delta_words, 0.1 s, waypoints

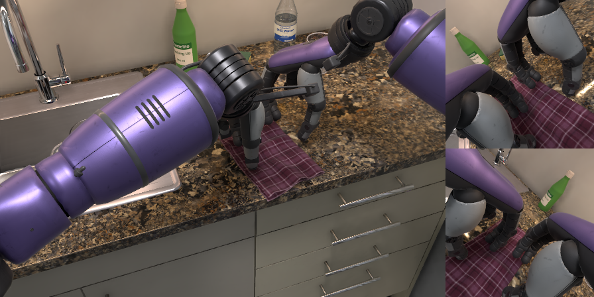R 125 662 815, -7 99 -9, -67 2 74, 70, tips 26 34 218, 41 130 219, 11 130 219, -17 70 116, -37 69 104. L 29 686 755, 11 99 2, 16 0 -99, 54, tips 26 -41 217, 41 -120 220, 11 -123 218, -18 -71 115, -38 -68 104. Camera 713, -3 67 74, 100 4 0

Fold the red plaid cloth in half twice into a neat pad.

R near 1 ccw 1 close 1t500500500i500500500m500499500r500499500l500500499 L right 2 down 4 near 4 ccw 2 close 2t501495499i500503499m500498501r500500499l501499499
